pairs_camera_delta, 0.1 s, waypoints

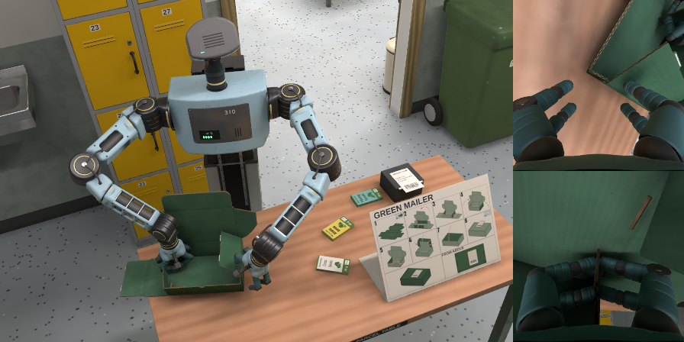R -273 325 1815, 7 67 74, -92 34 -21, 0, tips 19 -7 108, 19 6 108, -19 6 101, -19 -6 101. L -26 326 1668, -27 50 82, -56 -77 29, 64, tips 18 40 126, 19 -41 126, -19 -41 125, -19 41 126. Base. Camera 2223, -8 -75 -65

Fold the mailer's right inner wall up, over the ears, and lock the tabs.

R: position x=-1 y=+7 z=+8 rotation rx=-1.8 ry=+0.8 rz=-0.5 thumb thumb_x=+0 thumb_y=+8 thumb_z=-7 index index_x=+0 index_y=-12 index_z=-11 middle middle_x=+0 middle_y=-11 middle_z=-1 ring ring_x=+0 ring_y=+11 ring_z=-1 | L: position x=-38 y=+2 z=+15 rotation rx=+0.2 ry=-4.0 rz=-2.6 grip=-36 thumb thumb_x=+0 thumb_y=-18 thumb_z=-5 index index_x=+0 index_y=+29 index_z=-8 middle middle_x=+0 middle_y=+29 middle_z=-8 ring ring_x=+0 ring_y=-29 ring_z=-8 | base forward=+0 left=+0 turn_left=+0.0
